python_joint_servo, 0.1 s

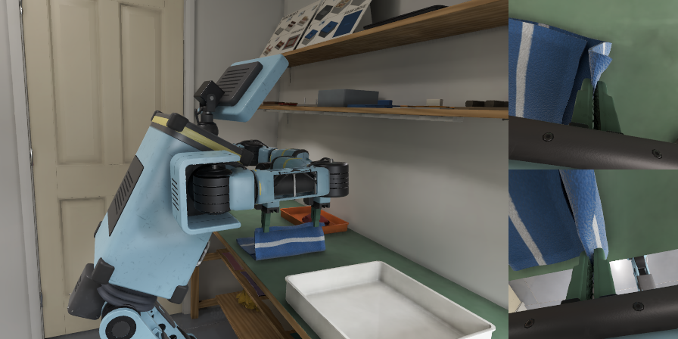R joints 119 5 -96 110 -89 84 -76, 348 49 916, 0 -1 -100, 0 -100 1, 4. L joints 119 15 -98 78 -85 82 -116, 560 47 917, 1 -2 -100, 2 -100 2, 4. Torso joints 412. Base. Camera -183 -1039 1341, 40 90 -17, 92 -40 4
right.servo_j([2.075, 0.095, -1.673, 1.921, -1.555, 1.467, -1.324])
right.gripper.move(0.004)
left.servo_j([2.080, 0.256, -1.713, 1.356, -1.489, 1.437, -2.031])
left.gripper.move(0.004)
torso.move(0.412)
base.move(0.000, 0.000, 0.000)

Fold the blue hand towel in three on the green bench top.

right.servo_j([2.051, -0.046, -1.672, 1.778, -1.567, 1.461, -1.324])
right.gripper.move(0.000)
left.servo_j([2.078, 0.388, -1.728, 1.452, -1.499, 1.424, -2.069])
left.gripper.move(0.000)
